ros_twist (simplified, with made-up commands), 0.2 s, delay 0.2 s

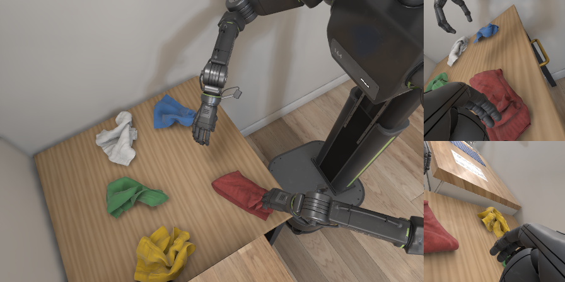R 518 -102 968, 12 13 -98, 67 72 18, 49, tips 12 8 105, 18 70 106, 3 70 105, -11 71 102, -23 73 92. L 404 172 887, 0 0 -100, -54 84 0, 26, tips 13 -20 104, 17 -59 105, 4 -59 105, -10 -59 102, -23 -61 92. Base. Camera 627 375 1802, -11 -48 -87, -92 38 -9

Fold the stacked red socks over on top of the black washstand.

right_twist: {linear: {x: 0.000, y: 0.000, z: 0.000}, angular: {x: 0.00, y: 0.00, z: 0.00}}
right_gripper: {position: 0.050}
right_thumb: {thumb_x: 0.000, thumb_y: 0.000, thumb_z: 0.000}
right_index: {index_x: 0.000, index_y: 0.000, index_z: 0.000}
right_middle: {middle_x: 0.000, middle_y: 0.000, middle_z: 0.000}
right_ring: {ring_x: 0.000, ring_y: 0.000, ring_z: 0.000}
right_little: {little_x: 0.000, little_y: 0.000, little_z: 0.000}
left_twist: {linear: {x: 0.016, y: -0.013, z: -0.052}, angular: {x: -0.23, y: -0.16, z: 0.04}}
left_gripper: {position: 0.022}
left_thumb: {thumb_x: -0.001, thumb_y: -0.007, thumb_z: 0.000}
left_index: {index_x: 0.000, index_y: 0.005, index_z: 0.000}
left_middle: {middle_x: 0.000, middle_y: 0.006, middle_z: 0.000}
left_ring: {ring_x: 0.000, ring_y: 0.005, ring_z: 0.000}
left_little: {little_x: 0.000, little_y: 0.005, little_z: 0.000}
cmd_vel: {linear: {x: 0.000, y: 0.000}, angular: {z: 0.00}}
